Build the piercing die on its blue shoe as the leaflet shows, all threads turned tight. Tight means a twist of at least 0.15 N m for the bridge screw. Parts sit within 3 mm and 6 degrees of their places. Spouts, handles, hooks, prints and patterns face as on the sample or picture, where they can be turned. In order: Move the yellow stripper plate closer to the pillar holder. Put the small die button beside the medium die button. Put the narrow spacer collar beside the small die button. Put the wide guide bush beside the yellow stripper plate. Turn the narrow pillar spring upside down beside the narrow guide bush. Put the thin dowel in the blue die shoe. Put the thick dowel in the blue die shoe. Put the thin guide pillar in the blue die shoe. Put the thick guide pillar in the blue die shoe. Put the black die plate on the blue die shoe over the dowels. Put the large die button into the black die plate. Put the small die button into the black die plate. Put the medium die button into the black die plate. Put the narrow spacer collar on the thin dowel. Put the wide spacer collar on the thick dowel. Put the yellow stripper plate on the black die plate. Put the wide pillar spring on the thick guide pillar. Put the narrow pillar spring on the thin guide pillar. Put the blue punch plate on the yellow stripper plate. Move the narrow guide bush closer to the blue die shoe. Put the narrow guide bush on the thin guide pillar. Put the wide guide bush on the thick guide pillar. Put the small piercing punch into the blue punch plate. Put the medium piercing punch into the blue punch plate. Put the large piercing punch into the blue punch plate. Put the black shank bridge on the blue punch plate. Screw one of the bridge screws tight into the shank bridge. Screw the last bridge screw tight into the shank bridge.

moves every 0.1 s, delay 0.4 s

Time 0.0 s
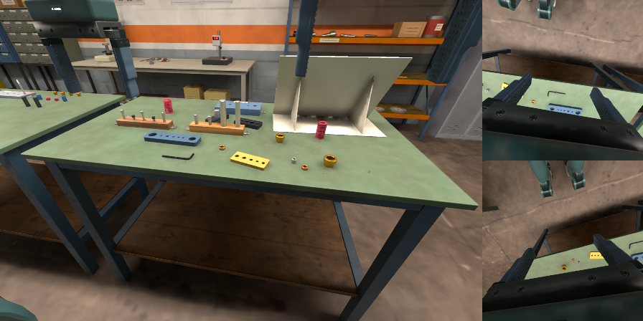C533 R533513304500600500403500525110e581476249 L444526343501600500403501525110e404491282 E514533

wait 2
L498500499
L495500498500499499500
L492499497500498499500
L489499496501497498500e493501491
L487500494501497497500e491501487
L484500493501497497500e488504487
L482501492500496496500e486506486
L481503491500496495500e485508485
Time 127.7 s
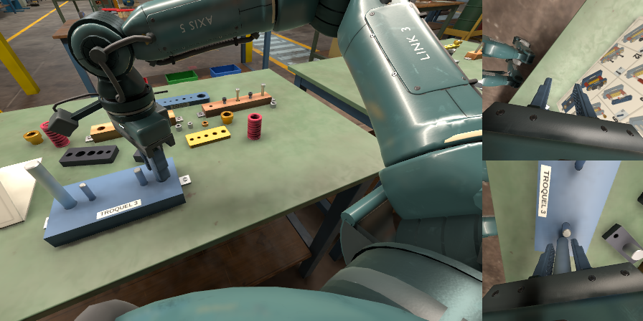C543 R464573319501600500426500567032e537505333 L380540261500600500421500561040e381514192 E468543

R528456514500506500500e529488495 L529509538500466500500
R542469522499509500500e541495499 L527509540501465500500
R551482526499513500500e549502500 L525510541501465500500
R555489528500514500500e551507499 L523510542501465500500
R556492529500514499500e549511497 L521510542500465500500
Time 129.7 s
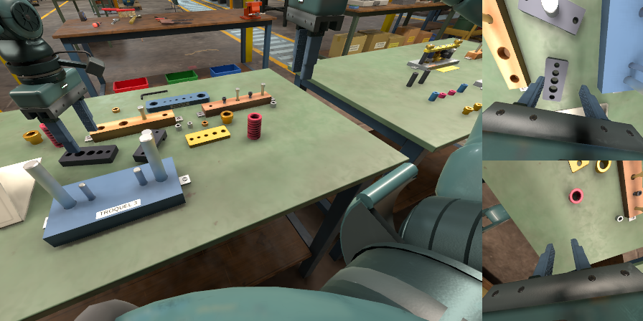C543 R533540355500600500479500598032e595514322 L419574343500600500511500401065e415515268 E468543

hold
L502503502500501500500
L504505503
L504506503500501500500
L502506502
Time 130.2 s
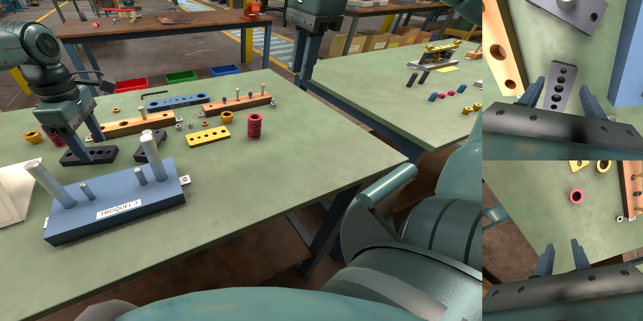C543 R533540355500600500479500598032e595514322 L419578343500600500512500401065e415517269 E468543

L501508500
L501510500500500500474
L500508500
hold
hold
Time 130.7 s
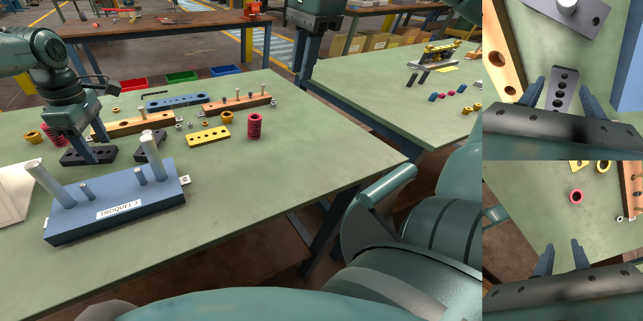C543 R533540355500600500479500598032e595514322 L421581344500600500510500401065e415519270 E468543

L500500500
hold
hold
hold
L501486499
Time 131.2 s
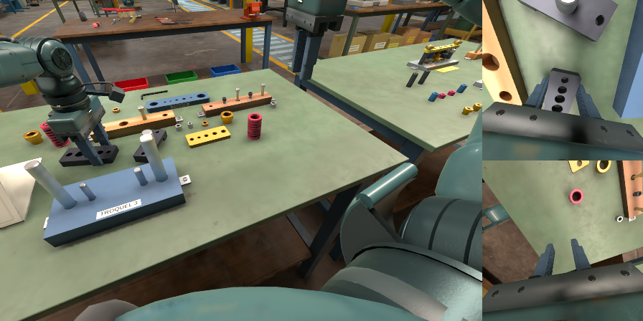C543 R533540355500600500479500598032e595514322 L421584345500600500510500401050e415520270 E468543

L502472497500503500500
L504463492501515500500
L507464486500527500500e495477487
L508471484500533501500e494479486
L509478484500535501500e492485487
L509482484500536500500e491488487
L508483484500536500500e491490488
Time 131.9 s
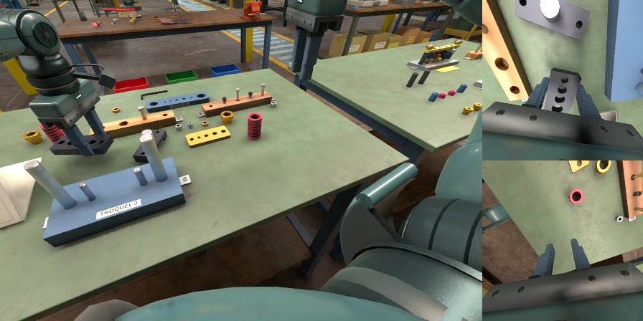C543 R533540355500600500479500598032e595514322 L423571341501600500488500401050e414513266 E468543

L508485484500536500500e491492488
L508486484500536500500e492493489
L509486484500536500500e492494489
L509486484500535500500e492495490
L508487484500535500500e493495490
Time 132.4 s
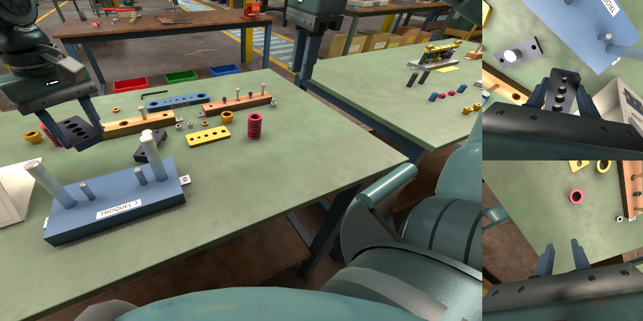C543 R533540355500600500479500598032e595514322 L428562332500600500428500431050e408507259 E468543

L508488485500536500500e493497490
L508489485501536500500e493498491
L509489485501536500500e493498491
L508489485500536500500e493499492
L508490485500536500500e494500493
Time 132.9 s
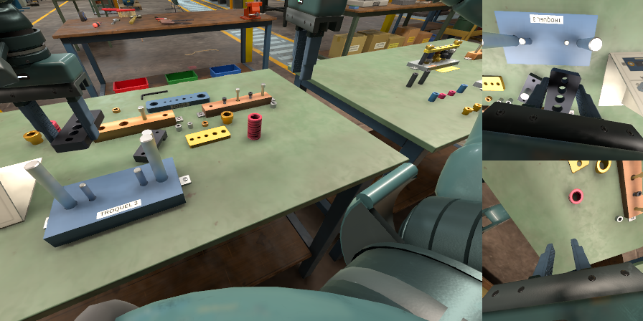C543 R533540355500600500479500598032e595514322 L432555323500600499400500492050e404504254 E468543

L508492485500535500500e493501493
L508492486500535500500e494501494
L508495486500536500500e493503494
L507500487501534499500e492505494
L506515490500525499500e491510497
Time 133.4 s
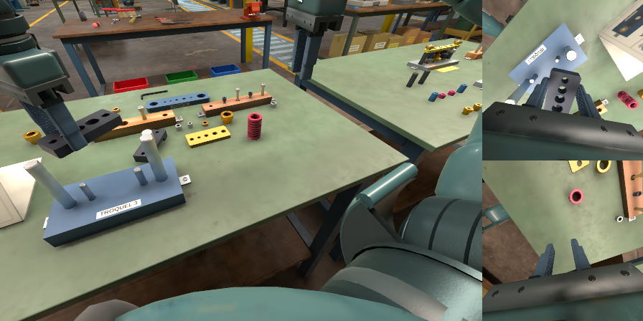C543 R533540355500600500479500598032e595514322 L437551315500600500418500558050e400504250 E468543

L504530493500514500500e491515500
L502532497500506500500e493514501
L500525499500502499500e495511501
L500513499e497506500
hold
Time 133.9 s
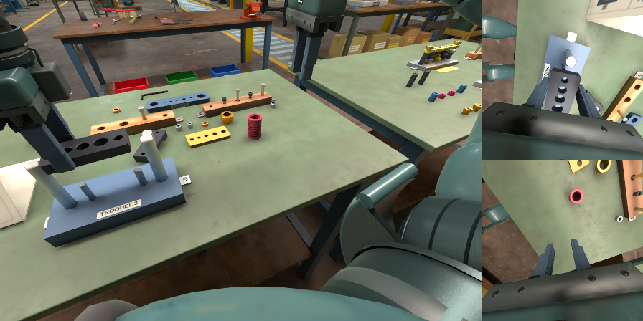C543 R533540355500600500479500598032e595514322 L440559308499600500459500591050e396509248 E468543

hold
hold
L502500503
L503503506
L502504504
L500503501
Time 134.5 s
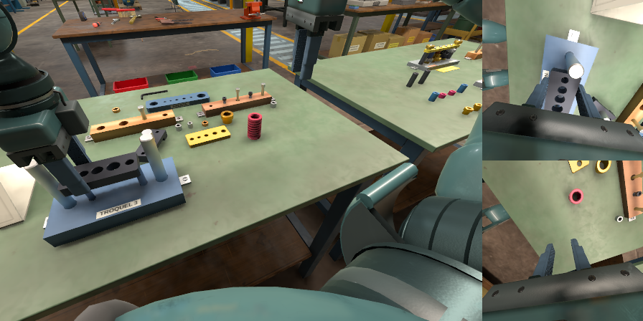C543 R533540355500600500479500598032e595514322 L440564308500600500460500592050e395512248 E468543

L500504500
L500505500
L500504500
R500500500
hold
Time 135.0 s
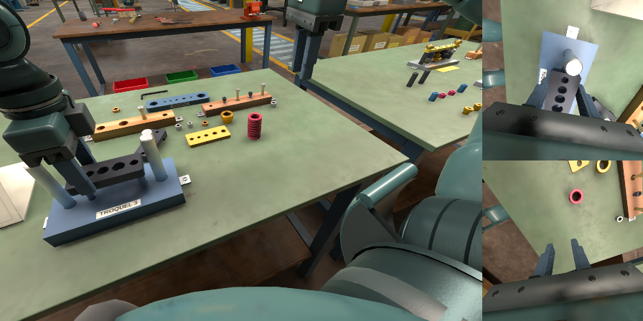C543 R533540355500600500479500598032e595514322 L440567310500600500460500592050e395513250 E468543

hold
L500502500
L500507500
L500510500
L500510500
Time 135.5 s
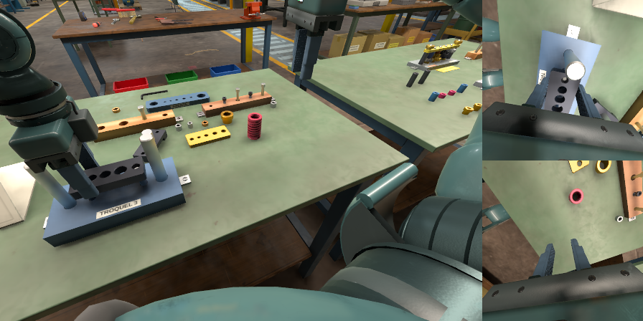C543 R533540355500600500479500598032e595514322 L441568310500600500460500592050e395514250 E468543

L500509500
L500511500
L500510500
hold
hold
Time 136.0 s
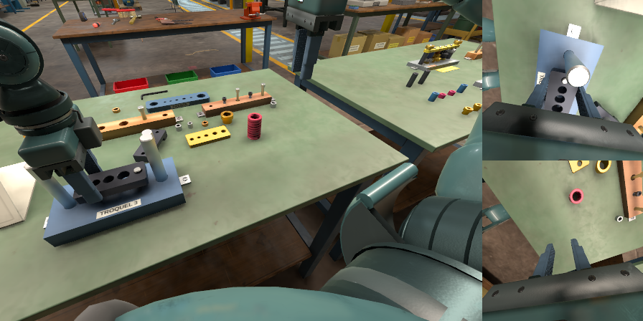C543 R533540355500600501479499598032e594514322 L440572310499600500460500592050e394516251 E468543

L500509500
L499512499500500499500
L499515499e498504500
L499514499
L499512499
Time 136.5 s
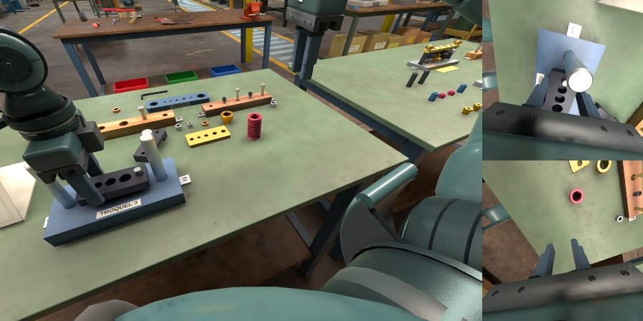C543 R533540355500600501479499598032e595514322 L440574310499600500460500592050e394517251 E468543

hold
hold
L500505500
L500502500499500501510
L500501500499500501508
hold
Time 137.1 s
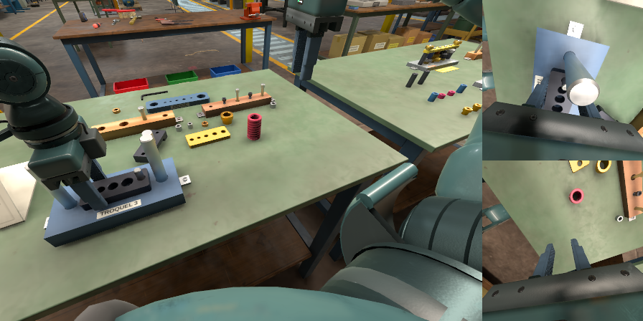C543 R533540355500600501479499598032e594514322 L440576310501600501460500592050e393518251 E468543

hold
L500499500
hold
hold
hold
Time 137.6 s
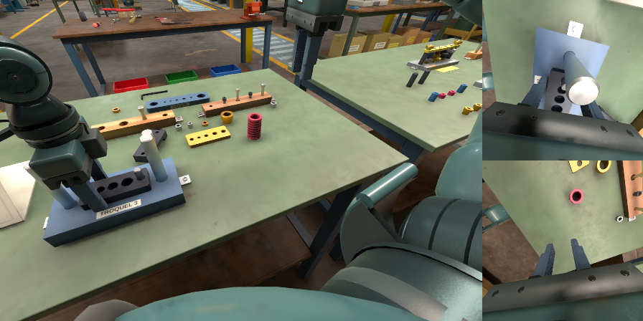C543 R533540355500600500479500598032e595514322 L441577310500600500460500592058e394517251 E468543

R499505514500506500500 L500487500
R498510529500512500500 L500472500
R498516543500519500500 L498458499
R497519554500525500500e476495513 L494450495500499500482e504477490
R496523559500528500500e469495516 L482452486500496500500e497478479
R496526560501529500500e463499519 L470460475500494500500e487485468
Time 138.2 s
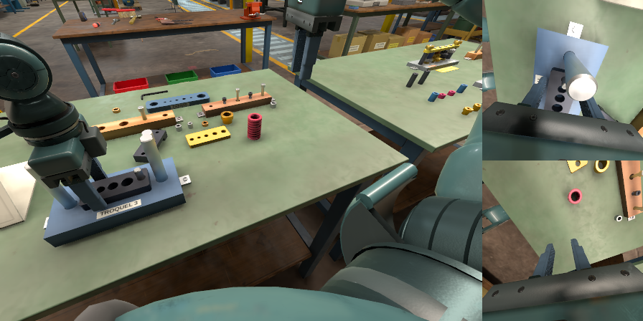C543 R532542359500600500485499599032e592513324 L441572310500600500460500592058e395515250 E468543

R496531559501529499500 L461470467500492500500e481493460
R497535554501527499500 L456478464500490500500e479499457
R497542541501521500500 L454484463499489500500e480504455
R498546527501514500500 L454487462499489500500e483507455
R499541514501507500500 L453489461499490501500e486510456
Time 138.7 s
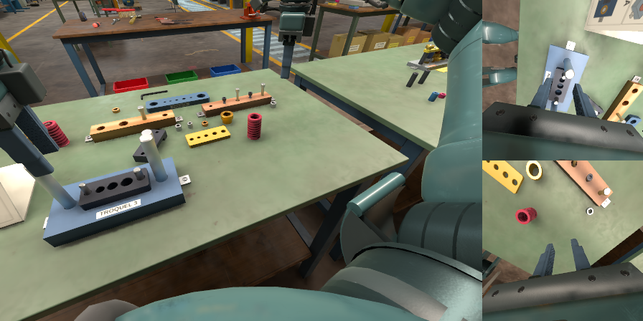C543 R530555392500600499538501592032e574513333 L428547300500600501452499588040e390506236 E468543

R499530505 L453490461499490501500e489509456
R500516501 L453491461500489500500e494506456
L453493462500488500500e497507458
L457496465499489500500e500506464
L464500470499491501500e500507472
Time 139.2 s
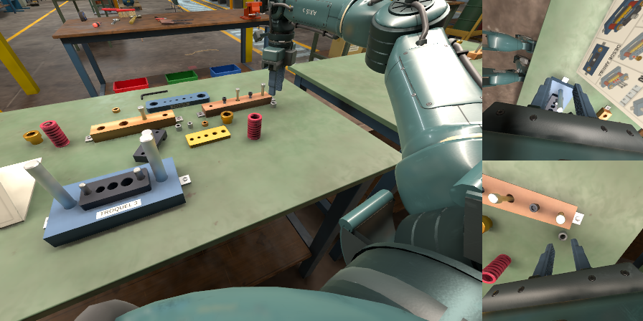C543 R529575405500600499558500581032e564522339 L405540281500600500437500578040e381510211 E468543

L474506479499493501500
L484510487
L492508494
L498503499500499500500
hold
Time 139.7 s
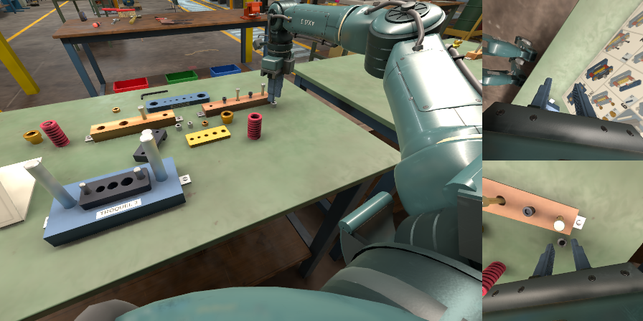C543 R529578406500600500558500581032e564522339 L383538263500600500423500564040e380515193 E468543

hold
R500505499
R500509499
R500512499
R500511500500500500475
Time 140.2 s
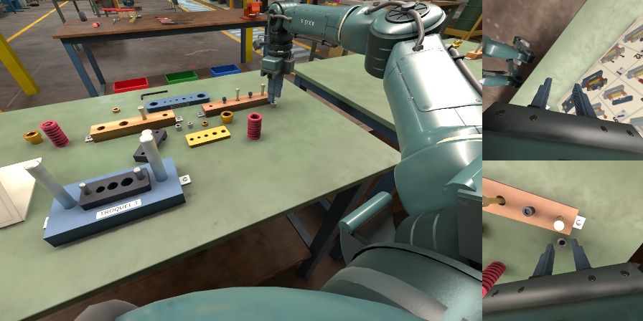C543 R529578406500600500558500581032e564522339 L379540260500600500422500562040e380516192 E468543

R500507500
R500503500
hold
hold
hold
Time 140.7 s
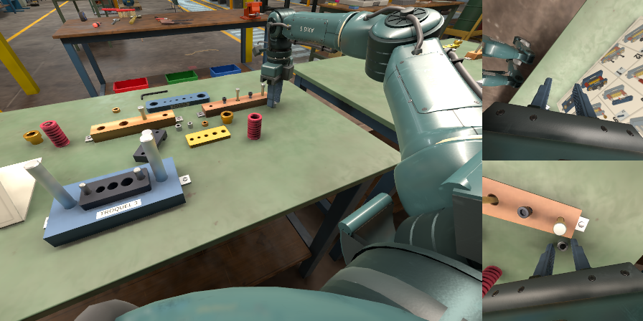C543 R529583405500600500558500581022e565524339 L380540260500600500422500562040e380516192 E468543

R497488497
R493476492500499500500
R482469479501496500500
R471469467500493500500
R464472459500490500500
R461476455499488500500
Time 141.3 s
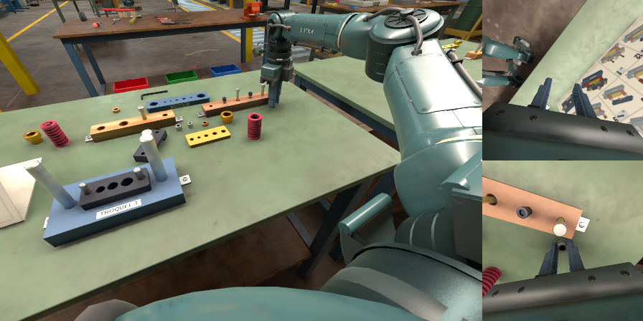C543 R528580404500600500558500581018e566522338 L380540260500600500422500562040e380516192 E468543

R461479454499488500500e497483494
R460480454500488501500
R459481454500488501500
R459482453499488500500
R459483453499487500500
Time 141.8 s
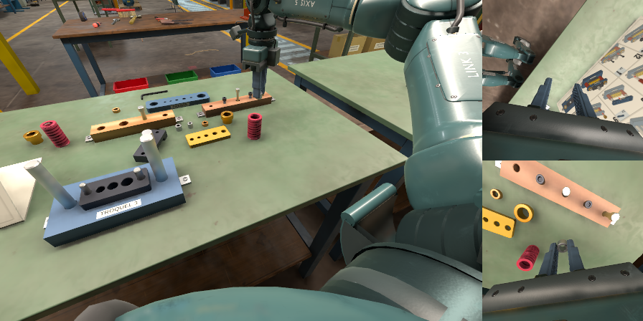C543 R511565384500600500544500590018e568513335 L380540260500600500422500562040e380516192 E468543

R459483453500487500500e476483495
R460484453500488500500e472482494
R459485453499488500500e470485493
R459486453499487501500e467487492 L500500500
R459488453500487501500e465488491
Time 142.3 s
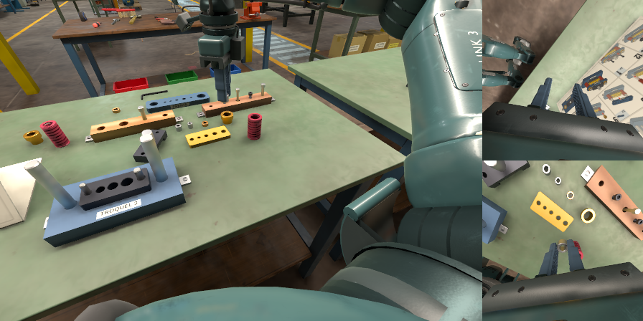C543 R489555358500600500521499598018e558504333 L380541260500600500422500562040e380516192 E468543

R459491452500487500500e462490490
R459496453499486500500e460493488
R462510456499487500500
R467525463500489501500
R480538478500494501500
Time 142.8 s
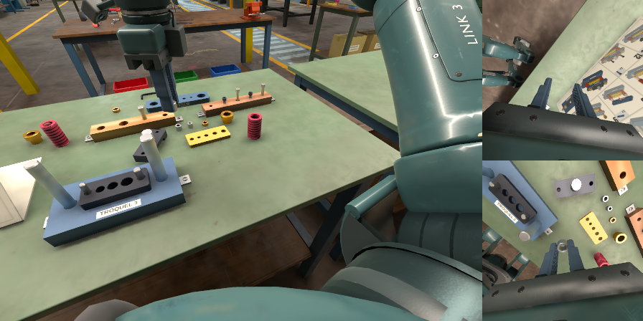C543 R466547331500600501497499600018e539497328 L380540260500600500422500562040e380516192 E468543

R493545493
R500540500
R501529501
R500515500
hold
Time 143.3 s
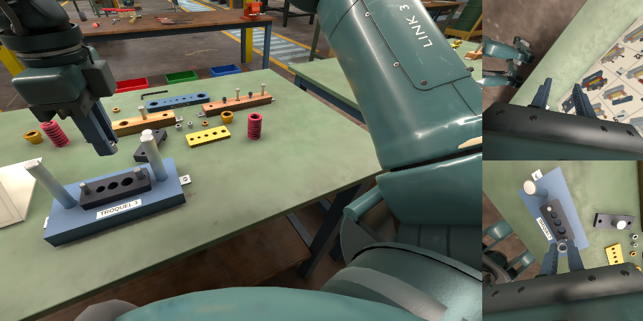C543 R450559313500600500479500598018e524501327 L380540260500600500422500562040e380516192 E468543

hold
hold
R500501501
R500504501
R500505501
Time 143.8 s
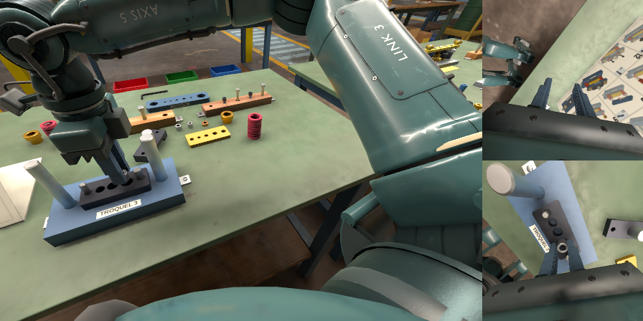C543 R450570313500600500479500598018e524504328 L380540260500600500422500562040e380516192 E468543

R500504500500499500500
R501504500500495500500e500499500
R501505500500490500500
R500505500500488500500
R500507500500488499500
R501509501500487499500
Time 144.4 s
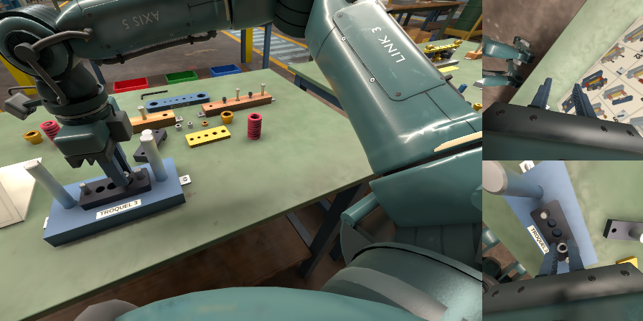C543 R451572313500600500476500597018e523505329 L380540260500600500422500562040e380516192 E468543

R501511501500488500500
R500509501500493500500
R500509501
hold
hold
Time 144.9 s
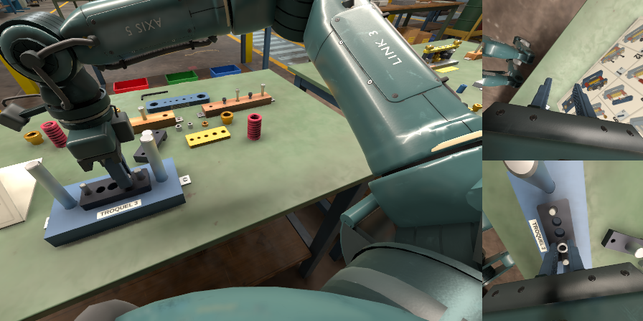C543 R450573313499600501455499589018e524507330 L380541260500600500422500562040e380516192 E468543

R500504500500500499510
R500500500500500499507
R499497500
hold
hold
hold
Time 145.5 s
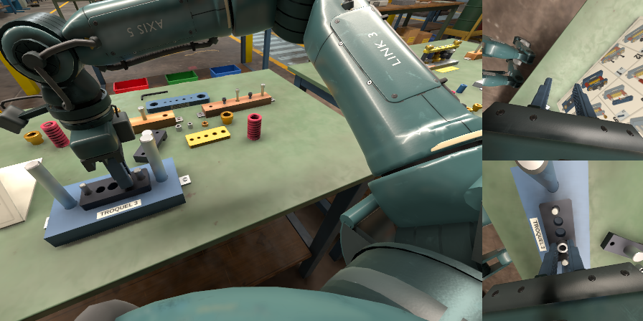C543 R451573313500600500453500588028e523507330 L380541260500600500422500562040e380516191 E468543

hold
hold
R500496500
R500492500
R500492500
R500494500
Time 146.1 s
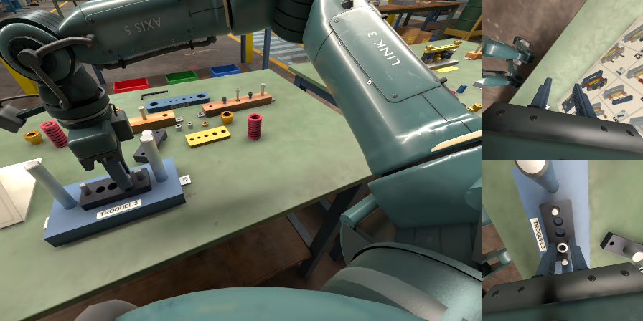C543 R450572313500600500453500588025e523507330 L380541260500600500422500562040e380516192 E468543

hold
hold
R500501501500500500475
hold
R500501500
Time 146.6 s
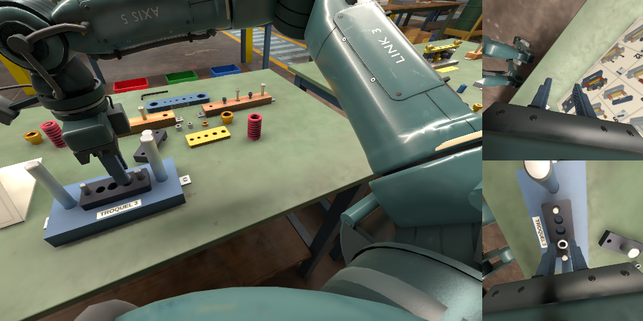C543 R450569313500600500453500588025e524506329 L380541260500600500422500562040e380516192 E468543

hold
hold
hold
hold
R500501500
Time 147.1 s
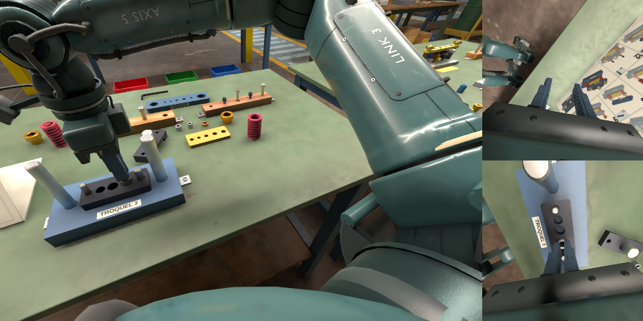C543 R450570313500600500453500588000e524506329 L380541260500600500422500562040e380516192 E468543

R500502500
R500502500
R500502500
R501506500
R501511500
R502513500
